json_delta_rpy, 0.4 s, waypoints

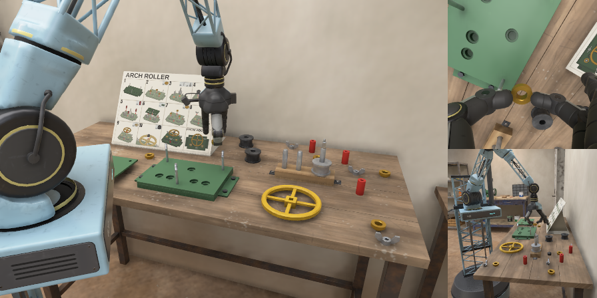R 482 415 109, 2 1 -100, 18 98 1, 25, tips 0 -26 158, 30 98 175, 0 22 160, -30 98 175. Base. Camera 244 -537 510, 24 88 -40, 96 -27 -1

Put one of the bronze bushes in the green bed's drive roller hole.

{"arm": {"position": {"x": -86.1, "y": -6.0, "z": -27.2}, "rotation": {"roll": -0.2, "pitch": 0.9, "yaw": -8.8}, "grip": 0.07, "thumb": {"thumb_x": 0.0, "thumb_y": 8.1, "thumb_z": -4.1}, "index": {"index_x": 0.0, "index_y": -3.8, "index_z": 1.1}, "middle": {"middle_x": 0.0, "middle_y": -12.9, "middle_z": -6.0}, "ring": {"ring_x": 0.0, "ring_y": -3.8, "ring_z": 1.1}}}
